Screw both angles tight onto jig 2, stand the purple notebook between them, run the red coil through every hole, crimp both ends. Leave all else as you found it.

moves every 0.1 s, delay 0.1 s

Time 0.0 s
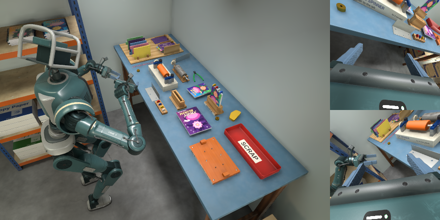C545 R444720534502533594595527488110e466728416 L420753583587549497515467407110e307759568

hold
R500497500 L500497500
R500490500e500491500 L500490500e500491500
R500482500e500482500 L500482500e500482500
R500476500e501476500 L500475500e500477501
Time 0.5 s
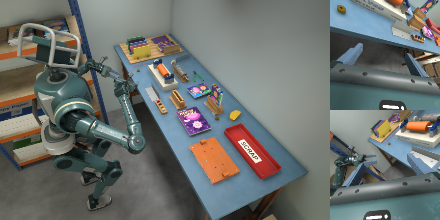C545 R444715534502533594595527488110e466724416 L420748583587549497515467407110e307756569

R500474500e501475501 L500474500e501477503
R500475500e501476501 L500475500e501478502
R500480500e500480500 L500480500e500479499
R500488500e498484498 L500487500e498481495
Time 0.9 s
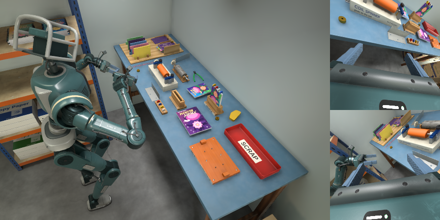C545 R444705534502533594595527488110e467715417 L420738583587549497515467407110e308746570

R500495500e498492498
hold
hold
hold
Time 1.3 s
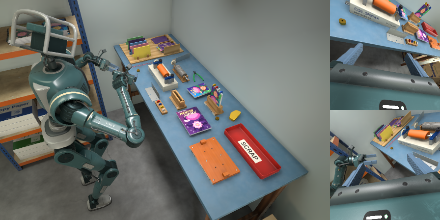C545 R444704534502533594595527488110e466713416 L420737583587549497515467407110e307744568

hold
hold
R502497501501501500500 L500500500
R504493501504502501500
R507488501507503502500e498501498
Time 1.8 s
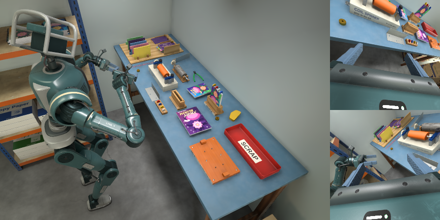C545 R445703534503531595595528487110e466713416 L420737583587549497515467407110e307744568

R510482501509504502500e499500496
R513476501512504502500e499499495
R515470500515505502500e498501494
R515465498518504502500e498500492
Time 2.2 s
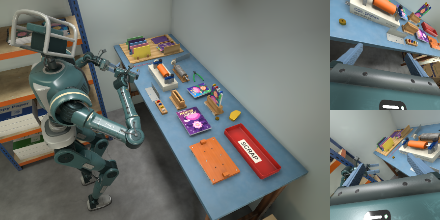C545 R450693535509515598593533487110e465713414 L420737583587549497515467407110e307744568

R513461495520503502500e497500491
R512458491521502502500e496501490
R508456488522499500500e496502489
R503457484522496499500e495503489
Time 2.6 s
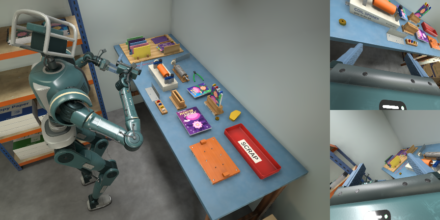C545 R455676531511486598592538496110e464713410 L420737583587549497515467407110e307744568

R497459481521494497500e495502488
R491463479519491495500e495500487
R485471478515488493500e495500487
R480481478510486491500
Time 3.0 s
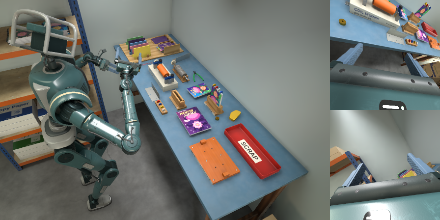C545 R452661523496460592594530517110e462713404 L420737583587549497515467407110e307744568

R477491479504485489500
R476502482498485488500e494499486
R479515485492486488500e493501487
R483529489485488488500e492502487
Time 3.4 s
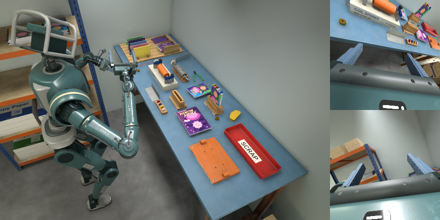C545 R442661515471464589592516536110e460713398 L420737583587549497515467407110e307744569

R490539490479492488500e493497486
R500546491474497489500e493497485
R511552490471502491500e493496487
R522554488469507493500e494495488
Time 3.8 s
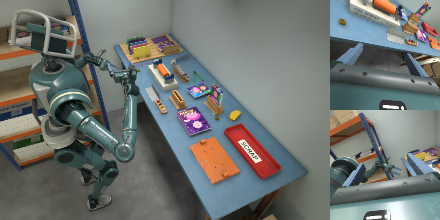C545 R442679511463501593592515536110e456712392 L420737583587549497515467407110e307744568

R532554485468512495500e494496487
R540550480469518496500e494495489
R546545475471522497500e494495489
R549539470473525498500e495495491
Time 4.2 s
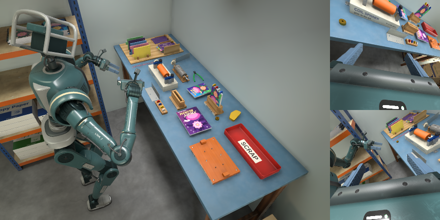C545 R458701502486544589598520506110e454710387 L420737583587549497515467407110e307744568

R551532466476528498500e495495491
R549525463479529498500e495495491
R545519462483529498500e495495493
R541513463486527498500e496496493
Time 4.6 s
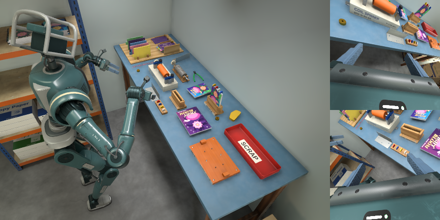C545 R478712487520569570591512461110e451708383 L420737583587549497515467407110e307744568

R535508464489525498500e497497495
R529504468492522498500e497499496
R523501473494519498500e498498497
R518500478495515498500e499497498
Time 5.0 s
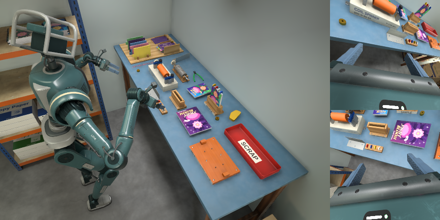C545 R491714473542576550574503433110e450707381 L420737583587549497515467407110e307744568

R512500484497511499500e499498498
R507500490498507499500e500499500
hold
hold
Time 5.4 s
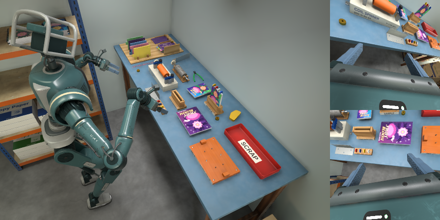C545 R495714468549577542565500424110e450706381 L420737583587549497515467407110e307744568

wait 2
B500499501
B501496504
B502492508
B504487513
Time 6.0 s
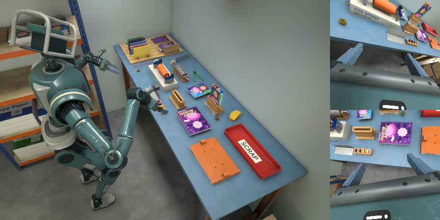C545 R495714469548577542566500425110e452706381 L420737583587549497516467407110e307744567

B505483518
B506479523
B507475526
B508471530
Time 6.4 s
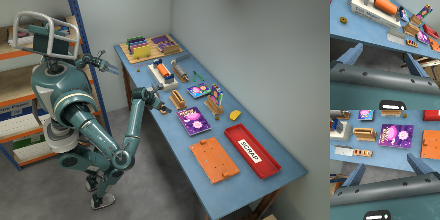C545 R501714471546577545570500429110e464706380 L419737581587549502521467408110e308744557

B509469533
B510466536
B511464537
B512463539
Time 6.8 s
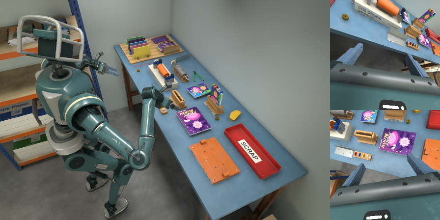C545 R511714474541577549577500436110e483706381 L419737576587549511530467410110e310744540

B512462540
B512462541
B512462540
B511463540
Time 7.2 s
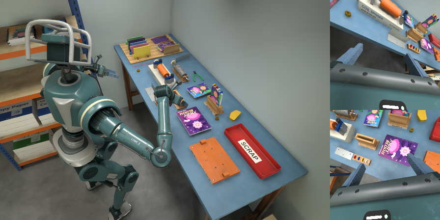C545 R522714480535577554584500446110e506706385 L419737570585549521540467415110e315744522

B511464538
B510465536
B510467534
B509471531
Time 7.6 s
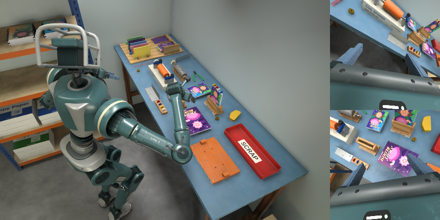C545 R532714487529577557589500455110e526706390 L419737565582549530549467420110e321744506

B508474528
B506478524
B505481520
B504486515
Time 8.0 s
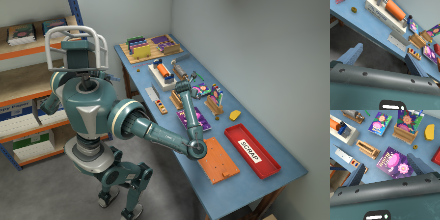C545 R538714493524577559593500463110e539706395 L420737561579549537556467424110e326744496

B503490510
B501495505
hold
hold
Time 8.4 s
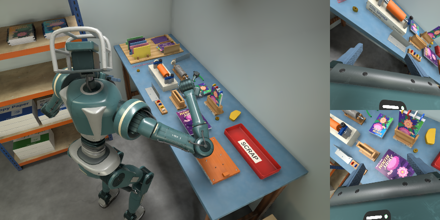C545 R540714494523577560594500465110e542706396 L420737560578549539558467425110e328744493

hold
hold
hold
R492504509498497500460
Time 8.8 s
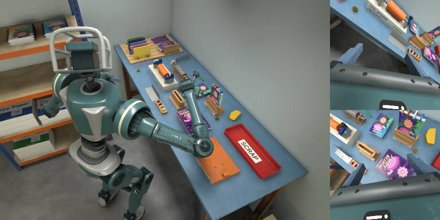C545 R540714494523577560594500465110e542706396 L420737560578549539558467425110e328744493

R484509520496494499460
R474514533495491499460
R467517540494489499460
R463518544493487500460
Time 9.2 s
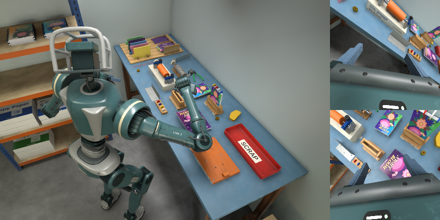C545 R530720506516581557597497477081e543713414 L420737560578549539558467425110e328744493

R463519545492487500460
R463519546493487500460
R463519545494486499460
R463518545494486500500
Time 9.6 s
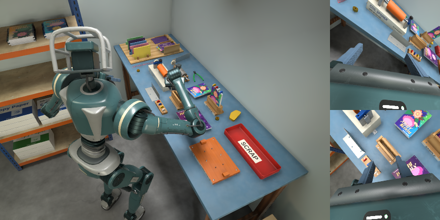C545 R514728526506586550600495497045e538716438 L420737560578549539558467425110e328744493

R463518545495486500500
R463518545495486501500
R463519545495486501500
R463518545496486502500
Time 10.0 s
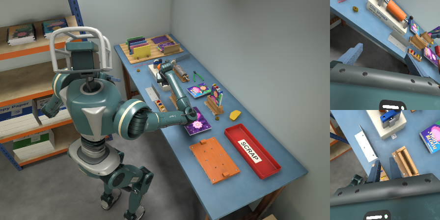C545 R499736544496591542598496518023e528715458 L420737560578549539558467425110e328744493

R464519544496486502500
R470521536497487501500
R478524527498489501500
R488525516499493502500
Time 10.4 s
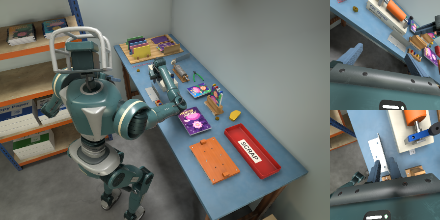C545 R485745560488593535593499536023e516713471 L420737560578549539558467425110e328744493

R495525507499496501500
R499516501
R500505500
hold
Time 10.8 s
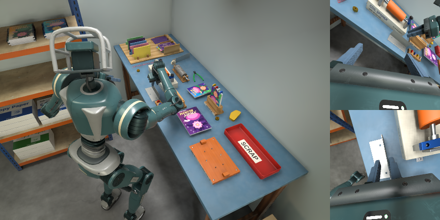C545 R484751561486593534592500540023e514715472 L420737560578549539558467425110e328744493

hold
R501509502
R501517504
R500524504e493511499
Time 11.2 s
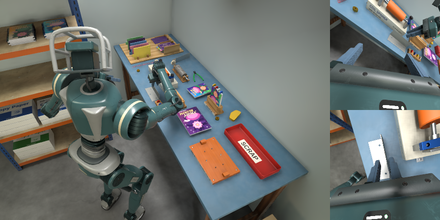C545 R484755562486593534592500540023e513716472 L420737560578549539558467425110e328744493

R500525504e492512499
R501523503
R501518501
R500510500
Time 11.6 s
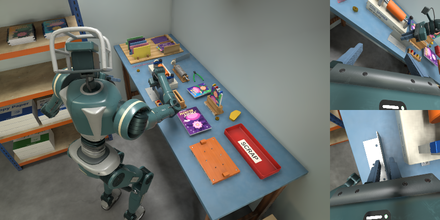C545 R484764563486593534592500540023e511720472 L420737560578549539558467425110e328744493

hold
hold
R500500500500500500476
hold
R500500500
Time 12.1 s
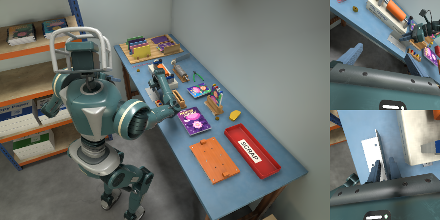C545 R484765563486593534592500540014e510721472 L420737560578549539558467425110e328744493

hold
hold
hold
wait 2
R500489500 L500490500500500500460
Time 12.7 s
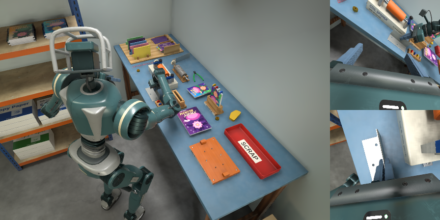C545 R484765563486593534592500540002e510721472 L420737560578549539558467425110e328744493

R499478500 L500480500500500500460
R499468500 L500475500500500500460
R500462499 L500478500500500500460
R500455499 L500486500500500500460
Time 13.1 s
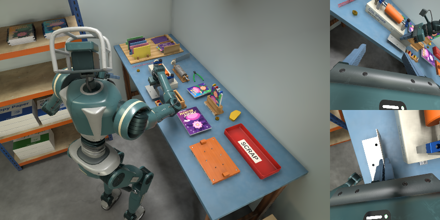C545 R484755563486593534592500540002e512716473 L420729560578549539558467425086e328742500

R500450499 L500495500500500500460
R500448500 L500500500500500500468
R499446500
R499447500e498475509
